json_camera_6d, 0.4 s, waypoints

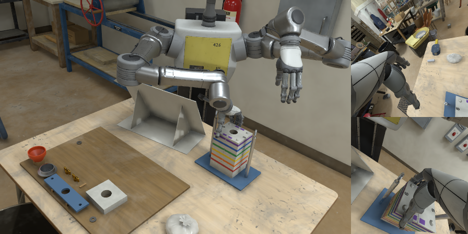R 211 49 1395, -6 84 54, 70 -36 62, 104, tips 8 -15 131, 25 114 134, 7 113 135, -11 113 131. L 355 -90 1118, -6 85 53, -2 -53 85, 104, tips 9 10 133, 25 -112 135, 6 -113 135, -11 -113 131. Base. Camera 953, 6 -85 -52
{"right": {"position": [0.211, 0.049, 1.395], "rotation": [-0.716, -0.416, 0.561, 0.696, -0.355, 0.625], "gripper": 0.104, "thumb": [0.008, -0.015, 0.131], "index": [0.025, 0.114, 0.134], "middle": [0.007, 0.113, 0.135], "ring": [-0.011, 0.113, 0.131]}, "left": {"position": [0.355, -0.090, 1.118], "rotation": [-0.998, -0.039, -0.043, -0.016, -0.528, 0.849], "gripper": 0.104, "thumb": [0.009, 0.010, 0.133], "index": [0.025, -0.112, 0.135], "middle": [0.006, -0.113, 0.135], "ring": [-0.011, -0.113, 0.131]}, "base": [0.000, 0.000, 0.000]}

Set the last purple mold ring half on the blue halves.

{"right": {"position": [0.208, 0.023, 1.371], "rotation": [-0.717, -0.403, 0.569, 0.695, -0.350, 0.628], "gripper": 0.104, "thumb": [0.006, -0.024, 0.126], "index": [0.025, 0.109, 0.135], "middle": [0.007, 0.110, 0.136], "ring": [-0.011, 0.111, 0.131]}, "left": {"position": [0.355, -0.090, 1.118], "rotation": [-0.998, -0.037, -0.042, -0.016, -0.528, 0.849], "gripper": 0.104, "thumb": [0.009, 0.010, 0.133], "index": [0.025, -0.112, 0.135], "middle": [0.006, -0.113, 0.135], "ring": [-0.011, -0.113, 0.131]}, "base": [0.000, 0.000, 0.000]}
